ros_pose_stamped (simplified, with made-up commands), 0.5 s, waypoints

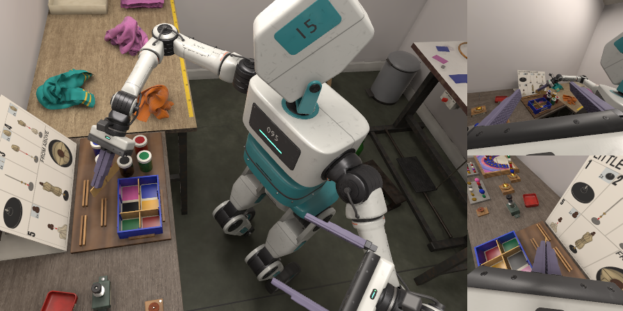R 590 -245 134, 60 33 -73, 46 -89 -2, 2. L 352 295 424, 39 -92 -7, -83 -39 40, 128. Base. Camera 646 393 1042, -42 -45 -79, -81 57 10
right_pose: {position: {x: 0.5895, y: -0.2450, z: 0.1337}, orientation: {x: -0.904, y: -0.216, z: -0.356, w: 0.096}}
right_gripper: {position: 0.0017}
left_pose: {position: {x: 0.3522, y: 0.2953, z: 0.4241}, orientation: {x: 0.680, y: -0.269, z: 0.481, w: 0.484}}
left_gripper: {position: 0.1280}
base: {forward: 0.0000, left: 0.0000, turn_left: 0.000}

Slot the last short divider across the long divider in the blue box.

right_pose: {position: {x: 0.5445, y: -0.2189, z: 0.1311}, orientation: {x: -0.935, y: 0.048, z: -0.351, w: -0.010}}
right_gripper: {position: 0.0000}
left_pose: {position: {x: 0.3523, y: 0.2954, z: 0.4241}, orientation: {x: 0.680, y: -0.269, z: 0.481, w: 0.484}}
base: {forward: -0.0002, left: 0.0000, turn_left: 0.000}
